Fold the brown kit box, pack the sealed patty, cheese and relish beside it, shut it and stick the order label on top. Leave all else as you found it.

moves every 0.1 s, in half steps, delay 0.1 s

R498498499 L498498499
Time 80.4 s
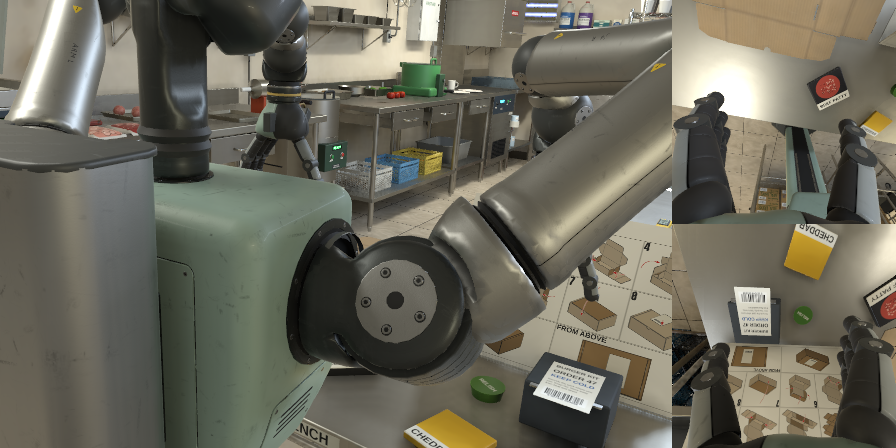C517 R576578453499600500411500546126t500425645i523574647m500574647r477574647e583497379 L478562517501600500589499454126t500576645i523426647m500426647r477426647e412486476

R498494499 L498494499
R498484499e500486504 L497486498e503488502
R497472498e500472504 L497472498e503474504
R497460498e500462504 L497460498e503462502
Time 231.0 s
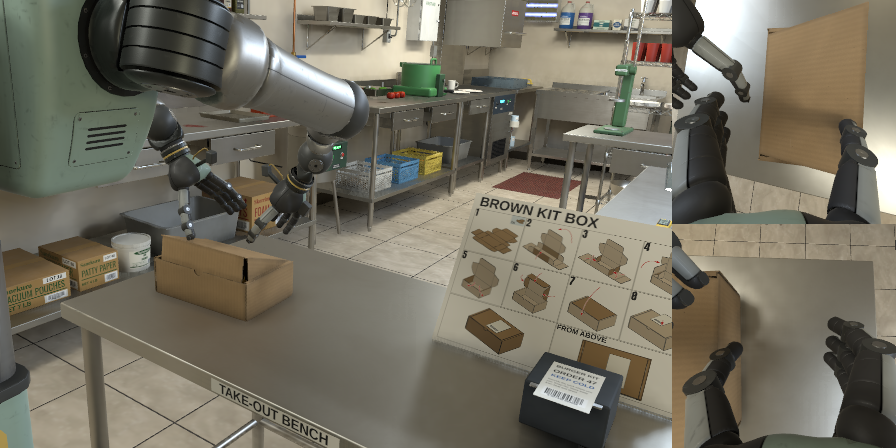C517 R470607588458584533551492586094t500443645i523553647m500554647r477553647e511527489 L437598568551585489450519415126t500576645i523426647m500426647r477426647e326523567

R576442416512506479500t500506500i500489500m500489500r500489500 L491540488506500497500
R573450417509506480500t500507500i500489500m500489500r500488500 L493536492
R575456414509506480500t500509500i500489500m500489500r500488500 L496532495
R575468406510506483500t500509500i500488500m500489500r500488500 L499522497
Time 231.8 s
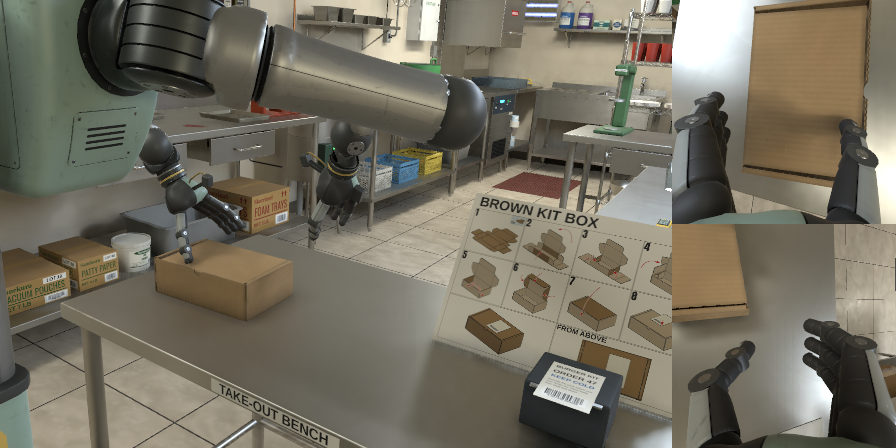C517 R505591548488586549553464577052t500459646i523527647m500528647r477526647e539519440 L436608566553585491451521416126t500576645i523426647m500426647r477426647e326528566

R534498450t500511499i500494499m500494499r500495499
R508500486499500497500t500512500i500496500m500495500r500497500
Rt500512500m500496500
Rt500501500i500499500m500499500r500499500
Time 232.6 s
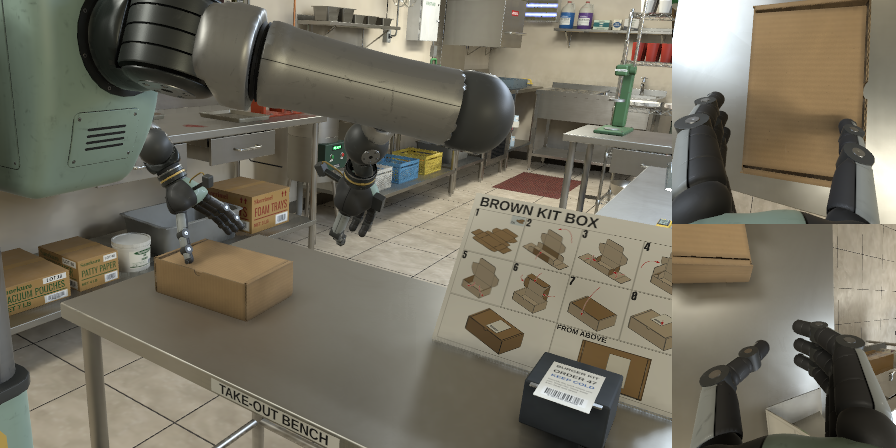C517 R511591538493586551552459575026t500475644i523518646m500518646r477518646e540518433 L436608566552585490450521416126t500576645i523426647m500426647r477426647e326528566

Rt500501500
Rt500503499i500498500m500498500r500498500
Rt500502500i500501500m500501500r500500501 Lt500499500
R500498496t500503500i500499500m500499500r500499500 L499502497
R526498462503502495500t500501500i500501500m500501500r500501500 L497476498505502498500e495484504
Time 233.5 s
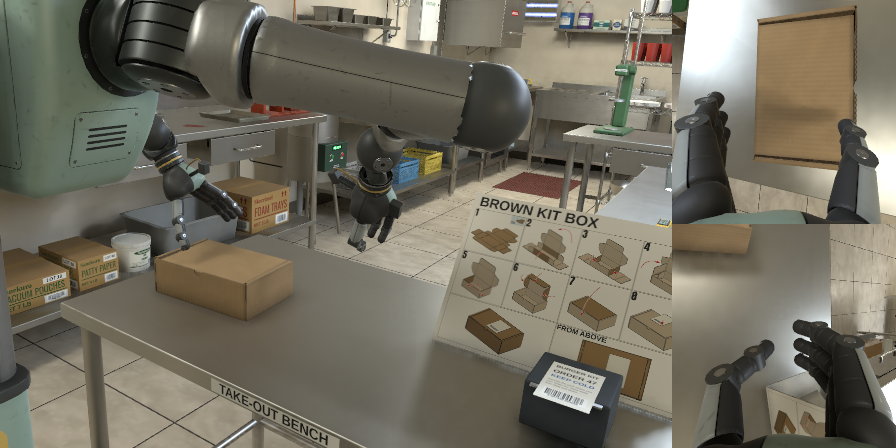C517 R524590522503583556550451571022t500479645i523519646m500519647r477519646e539512408 L432597567551586490442525422126t500575645i523426647m500426647r477426647e321519566

R578496392510506483500 L414462535525562509500
R577498394509506484500 L408468538527570513500
R575498393509506484500 L406470537527570513500
R577496390510508483500 L404470536530572512500
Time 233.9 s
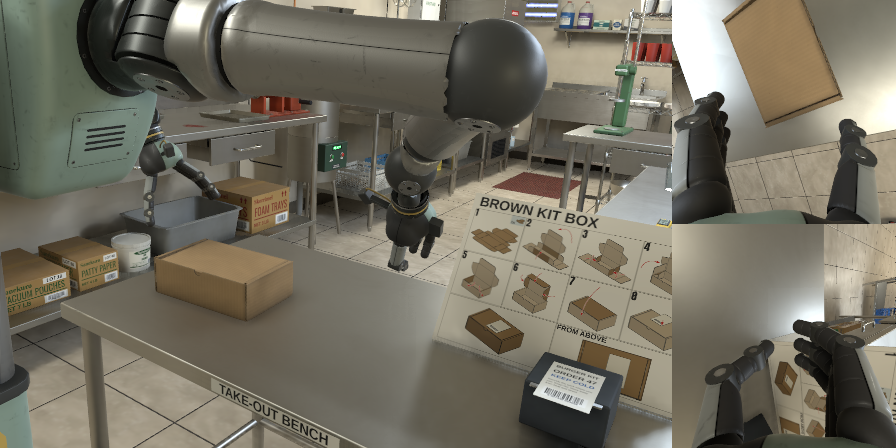C517 R541590498516578560547440565022t500479645i523519646m500519647r477519646e529501383 L414589574538591486413531462126t500576645i523426647m500426647r477426647e314510565

R578496388510508483500e447454427 L403468535530572512500
R577496390510506483500 L404468534529572514500e475454491
R577496390510506483500 L407470535529570514500e478444486
R577498390508508482500 L439480523518548508500e481458489
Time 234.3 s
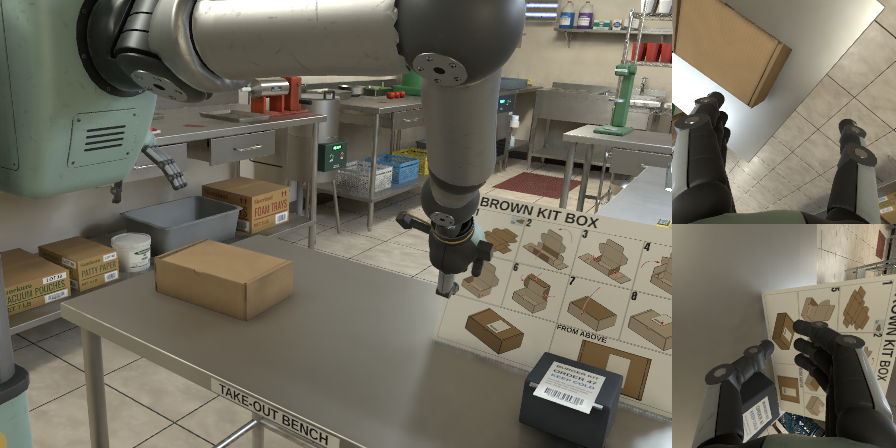C517 R558589474529571565541430558022t500479645i523519646m500519647r477519646e518491369 L392582582524597490405525519126t500576645i523426647m500426647r477426647e307501561

R578498392508508482500 L475492509507518504500e497484496
R578498392510506483500
R574498395510506483500
R549498429505504487500
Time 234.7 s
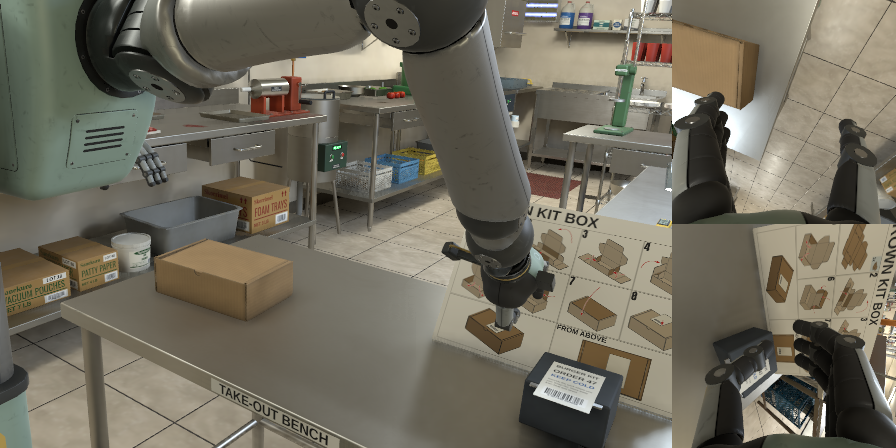C517 R576588450541562567534421552022t500479645i523519646m500519647r477519646e512487364 L387581584520598493408521534126t500576645i523426647m500426647r477426647e306499561

R518498471
R499498497
hold
hold
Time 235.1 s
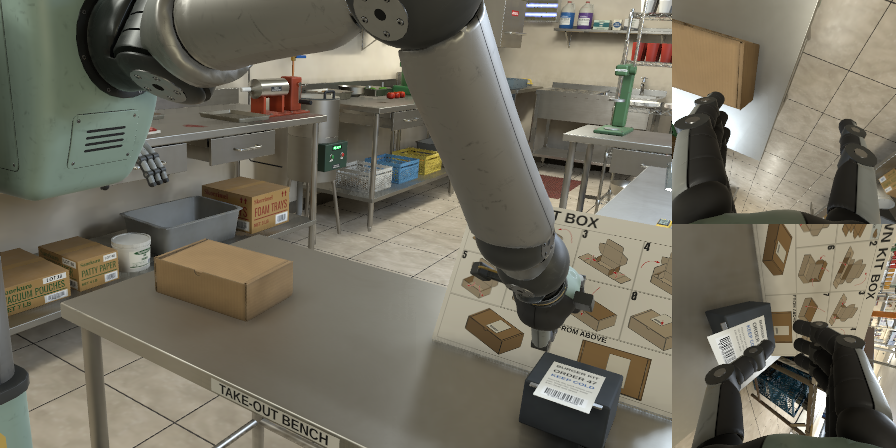C517 R580588444544559568532419550022t500479645i523519646m500519647r477519646e512487364 L387581584520598493408521534126t500576645i523426647m500426647r477426647e307499561

hold
L497498498
R497498501 L494498499
hold
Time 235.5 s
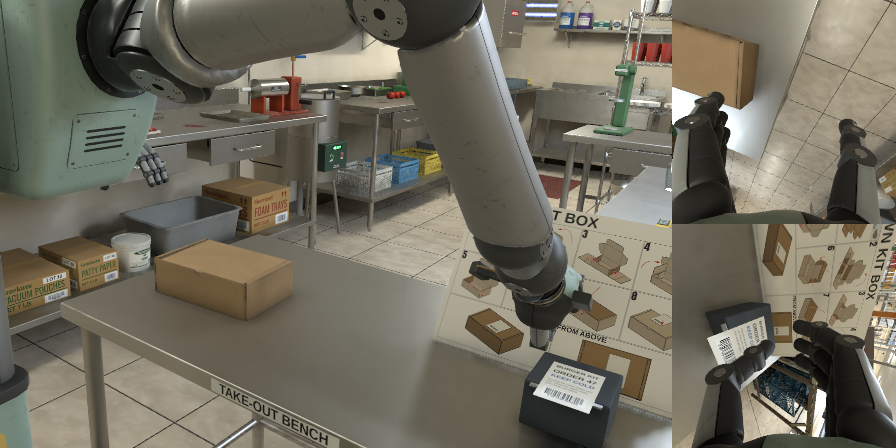C517 R580588444544559567532419550022t500479645i523519646m500519647r477519646e512487364 L387581584520598493408521534126t500576645i523426647m500426647r477426647e306499561

hold
L498500499
hold
B497499500
B487497500
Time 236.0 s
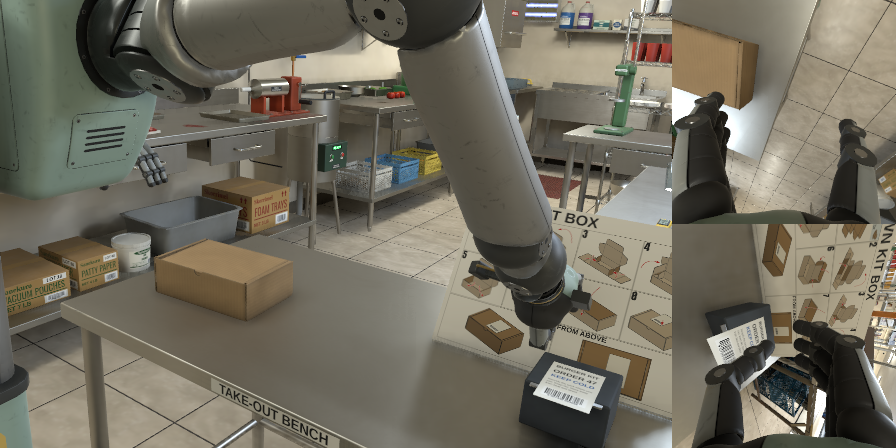C517 R580588444544559567532419550022t500479645i523519646m500519647r477519646e512487363 L387581584520598493408521534126t500576645i523426647m500426647r477426647e306499560

B472494500
B460491501
B458490501
B466492500
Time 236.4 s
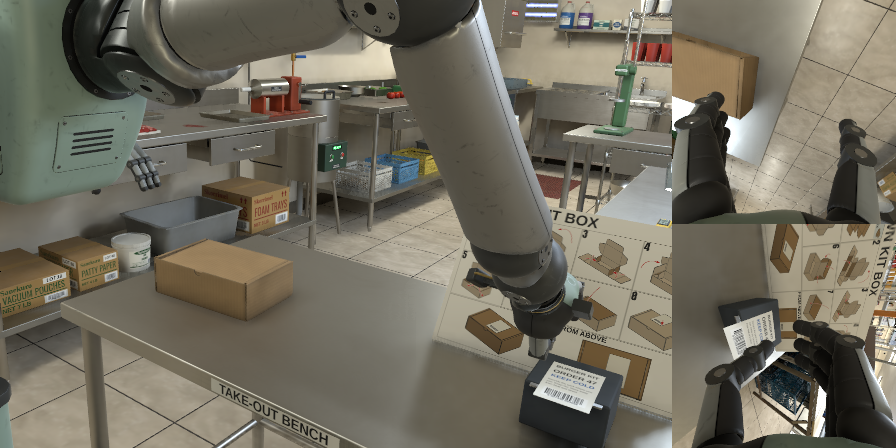C517 R576588432544559567532419550022t500479645i523519646m500519647r477519646e507487349 L382581572520598493408521533126t500576645i523426647m500426647r477426647e301499545

B480496500
R504504518499500502500
hold
hold
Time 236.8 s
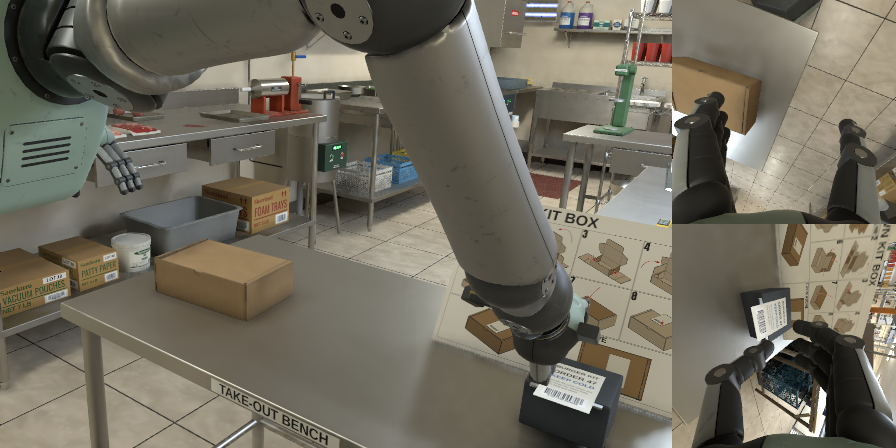C517 R573588424544559568532419550022t500479645i523519646m500519647r477519646e506488344 L380580563520598493408521533126t500576645i523426647m500426647r477426647e300499541

hold
R496496486
R496496486
hold
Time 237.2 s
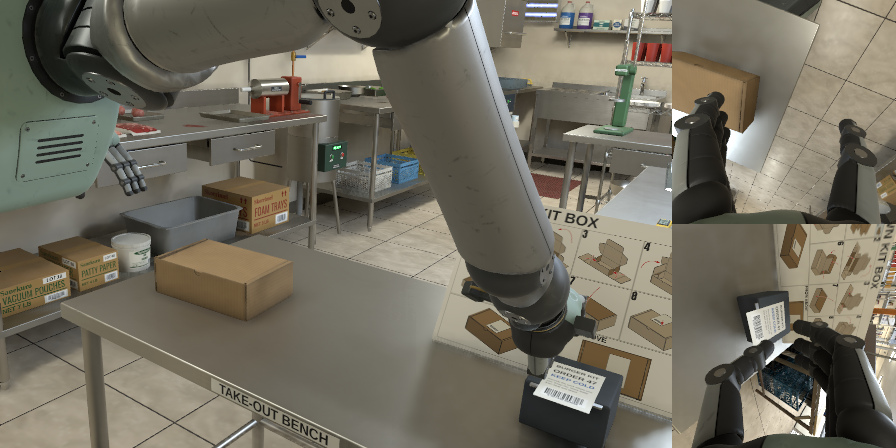C517 R574588425544559568532419550022t500479645i523519646m500519647r477519646e506487345 L380580564520598493408521533126t500576645i523426647m500426647r477426647e300499541

hold
hold
R500504500501500498500
R505532496510500494500
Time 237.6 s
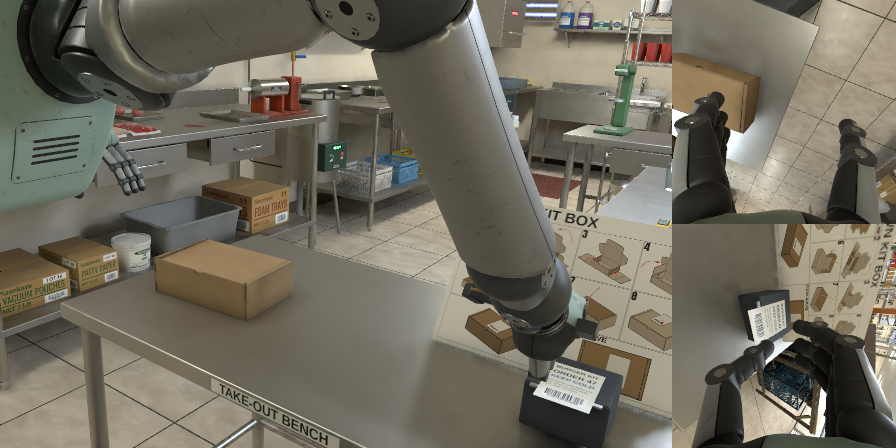C517 R574588426544559568532419550022t500479645i523519646m500519647r477519646e506488345 L380581565520598493408521533126t500576645i523426647m500426647r477426647e300499541

R512562495520502488500
R515578497522502485500
R514580499523502483500
R511568504519502486500
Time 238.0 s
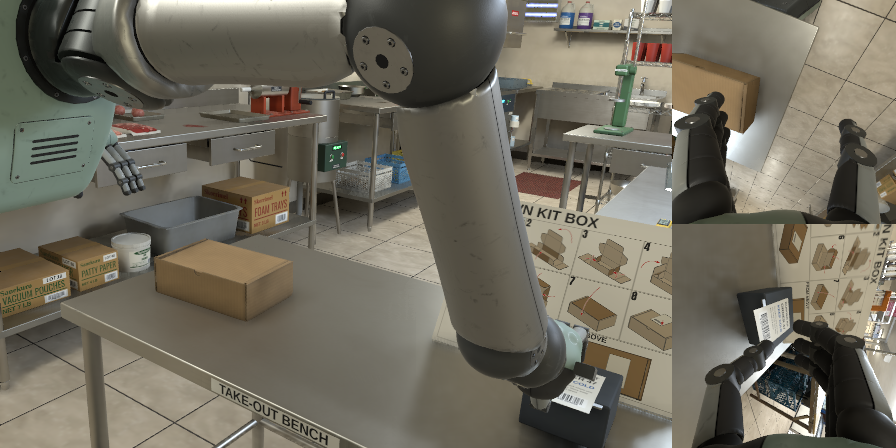C517 R577602425549546574525411538022t500479644i523519646m500519647r477519646e519504357 L380580564520598493408521533126t500576645i523426647m500426647r477426647e300499541

R507554508518500487500e555594608
R501542510517500491500
R499538511514502492500
R506522517511502492500e499560534
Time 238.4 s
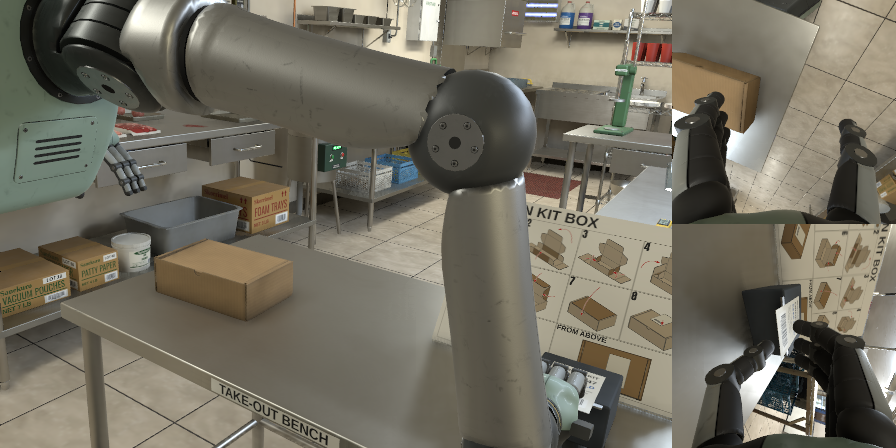C517 R579614427552533579518405527022t500479645i523519646m500519647r477519646e527522376 L380581565520598493408521533126t500576645i523426647m500426647r477426647e300499541

R511510522507502495500e495536513
R514504524e496520503
R514500524504500497500e497514505
R508498514e498510503
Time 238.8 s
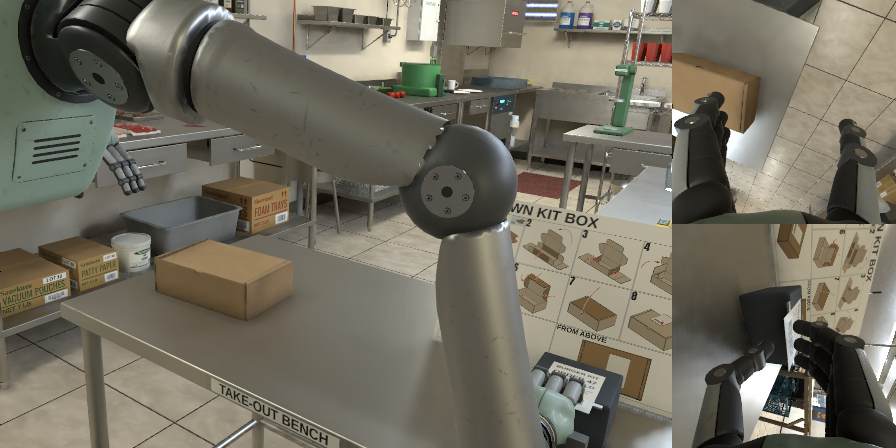C517 R583616432553527580515404522022t500479645i523519646m500519647r477519646e526528378 L380581565520598493408521533126t500576645i523426647m500426647r477426647e300499541

hold
hold
hold
R498498499
hold
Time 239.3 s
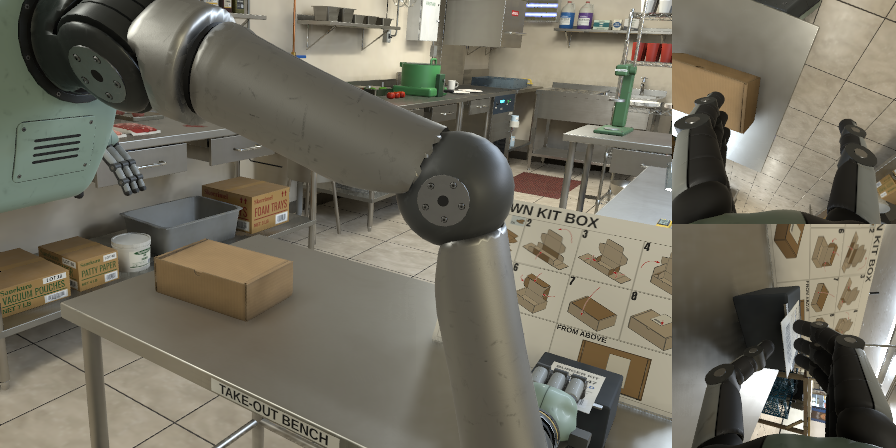C517 R583616433553526581514403522022t500479645i523519646m500519647r477519646e526528378 L380581565520598493408521533126t500576645i523426647m500426647r477426647e300499541

Rt500503500i500497500m500496500r500497500
Rt500504500i500495500m500495500r500495500
Rm500495500
Rt500504500i500495500m500495500r500495500
Rt500504500i500495500m500495500r500495500
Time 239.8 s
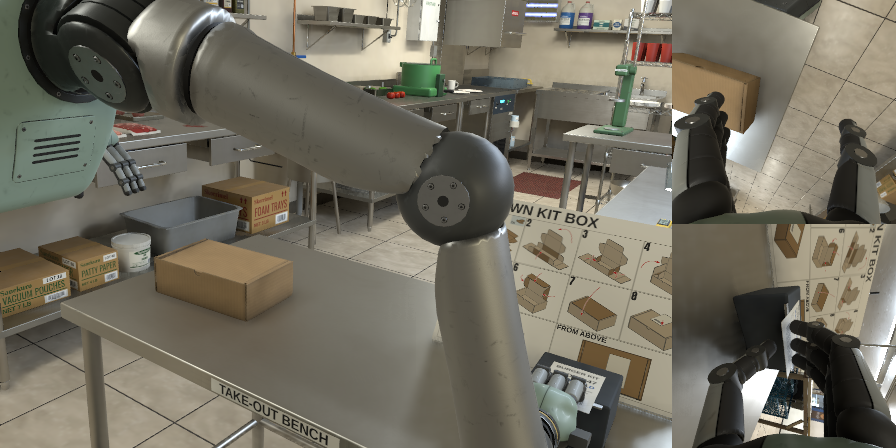C517 R583616433553526581514403522013t500483644i523514647m500514647r477515647e526529378 L380581565520598493408521533126t500576645i523426647m500426647r477426647e300499541

Rt500504500i500495500m500495500r500495500
Rt500504500i500495500m500495500r500495500
Rt500504501i500495500m500499500r500499500
Rt500504501i500499500
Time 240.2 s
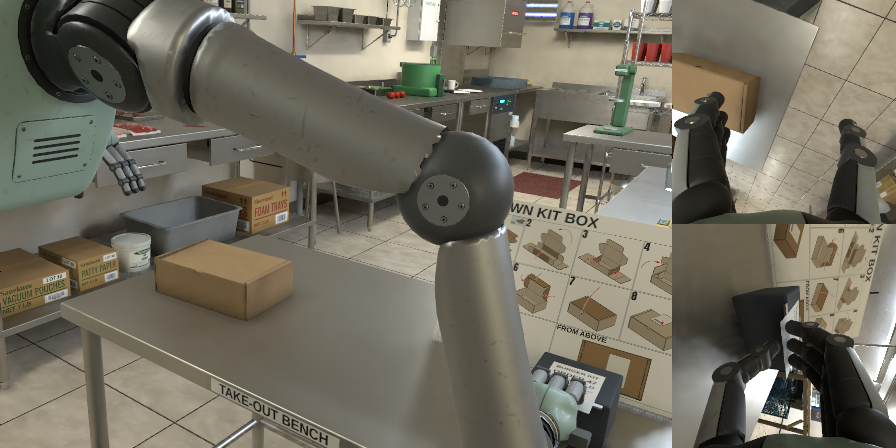C517 R583616433553526581514403522005t500487645i523510647m500510647r477511647e526528378 L380581565520598493408521533126t500576645i523426647m500426647r477426647e300498541

Rt500504500
Rt500505500
Rt500502499i500497499m500498499r500498499
Rt500504498i500495499m500496499r500496499
Rt500507496i500493498m500494498r500494498
Rt500508496i500493498m500493498r500494498
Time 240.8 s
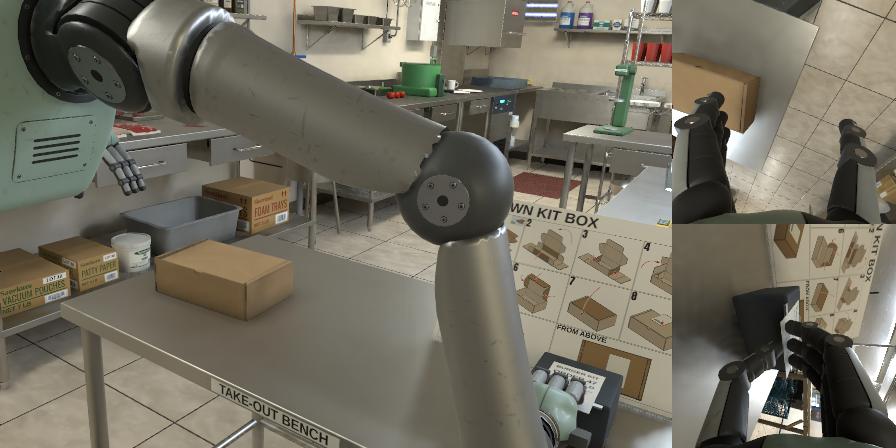C517 R583616433553526581514403522000t500492644i523510647m500510647r477511647e526528378 L380581565520598493408521533126t500576645i523426647m500426647r477426647e300499541

Ri500493497
Rt500507497m500494498r500494498
R497492498
R496474495
R497450496
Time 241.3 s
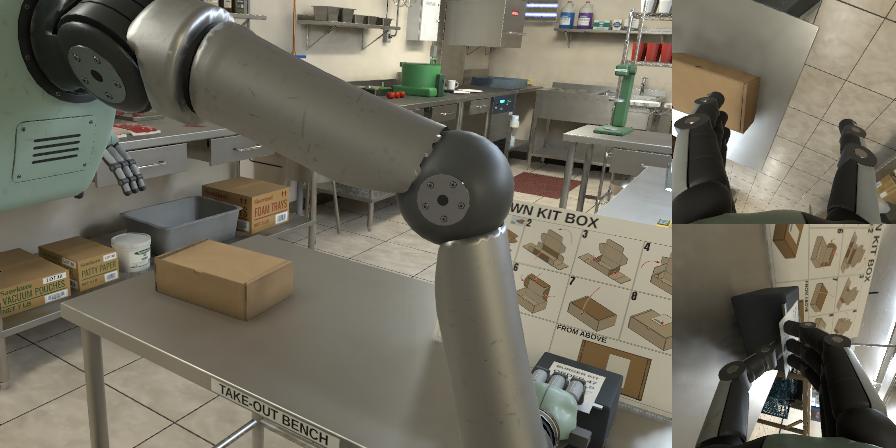C517 R584615433553526581514403522000t500494644i523508646m500508647r477509646e526526377 L380581565520598493408521533126t500576645i523426647m500426647r477426647e300499541

R499430497t500507497i500496499
R496418503i500498499m500494497r500499499
R490418510500496500500m500493497r500498499
R471434527500488500500i500498500m500492497
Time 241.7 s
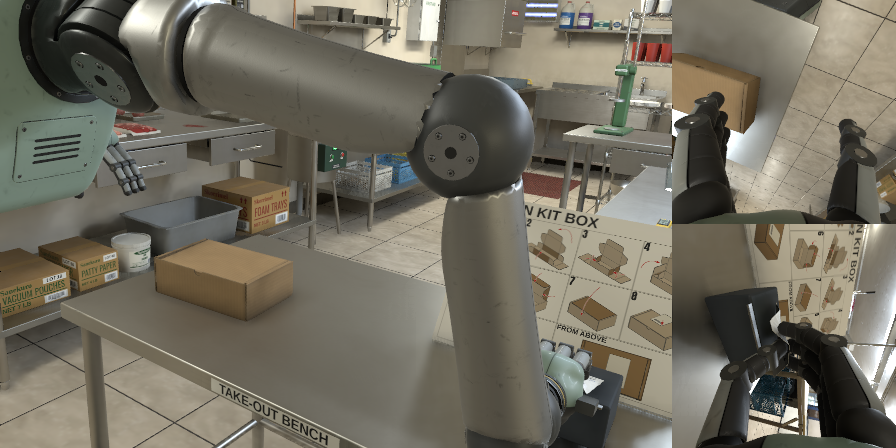C517 R583600434553526581515403522000t500496643i523503644m500509647r477505645e524510366 L380581564520598493408521533126t500576645i523426647m500426647r477426647e300498541

R444462551500478500500i500499500
R425482570501470498500
R413494578501466498500
R407496581500464500500
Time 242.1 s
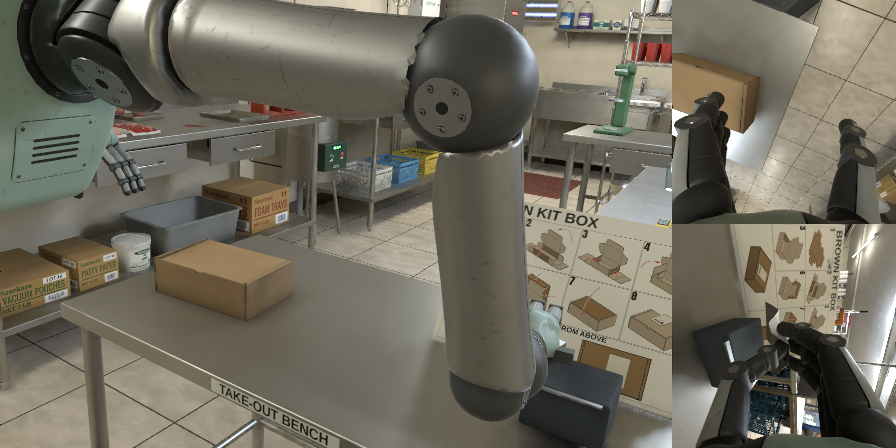C517 R570593446539526589510403524000t500496643i523502644m500509647r477505645e523506364 L380581565520598493408521533126t500576645i523426647m500426647r477426647e300499541

R406496583500464500500
R406496583500464500500
R405498585500464500500
R405496585500464500500
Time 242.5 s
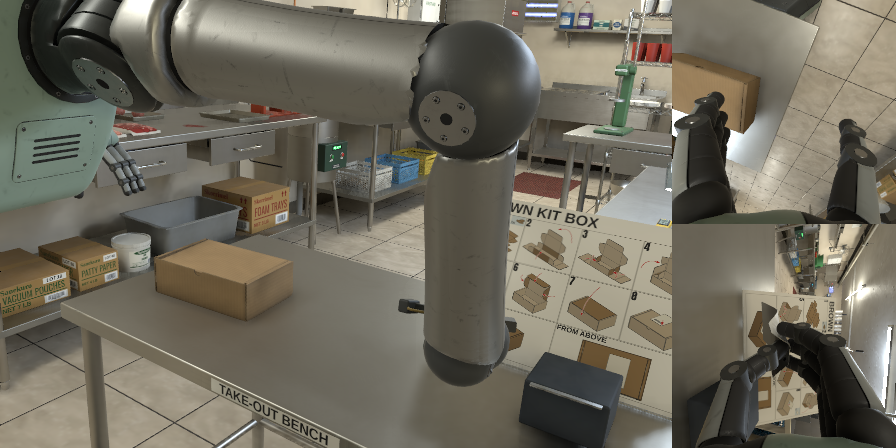C517 R549593465514526596503403526000t500496643i523502644m500509647r477505645e525508367 L380581565520598493408521533126t500576645i523426647m500426647r477426647e300499541

R405496585500464500500
R408496584500464500500
R408496584500464500500
R406496583500464500500
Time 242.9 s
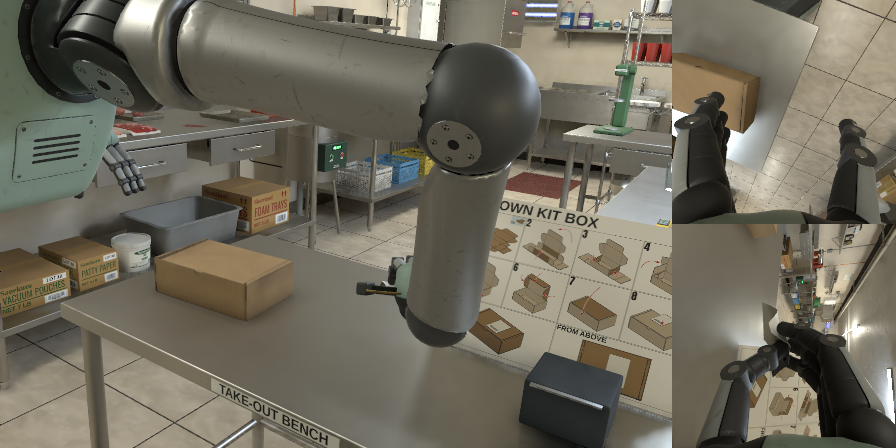C517 R528593484488526596497403526000t500496643i523502644m500509647r477505645e527513373 L380581565520598493408521533126t500576645i523426647m500426647r477426647e300499541

R408496584500464500500
R404496586500464500500
R407496586500466500500e517534576
R407496586500464500500
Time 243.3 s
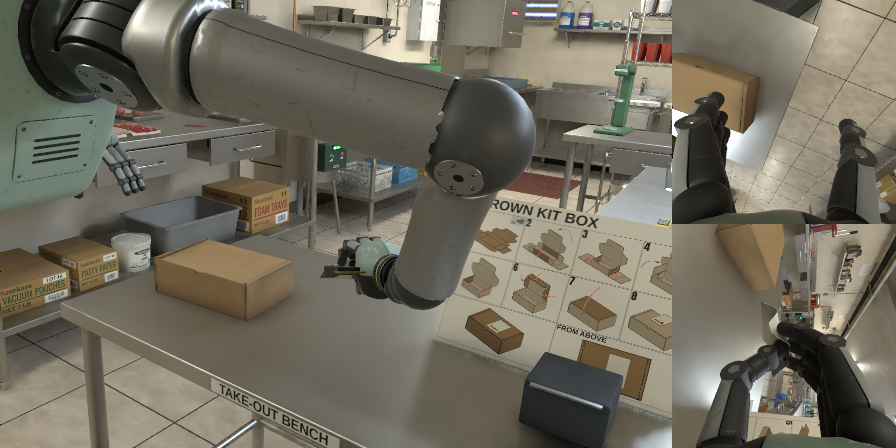C517 R508593502463526589490403524000t500496643i523502644m500509647r477505645e531520386 L380581565520598493408521533126t500576645i523426647m500426647r477426647e300499541

R407496586498464499500
R406498583498466499500
R408496584500466500500
R408496584500466500500t500505498m500491496e493522620
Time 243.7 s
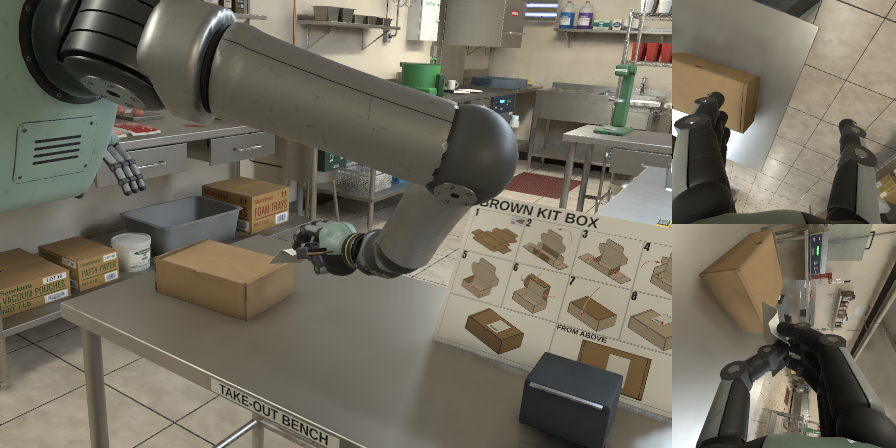C517 R487592521441526576484403520000t500496643i523502644m500509647r477505645e532527407 L380581565520598493408521533126t500576645i523426647m500426647r477426647e300499541

R404496586500464500500
R405498585501464498500
R404498586501466498500
R415504574498472499500
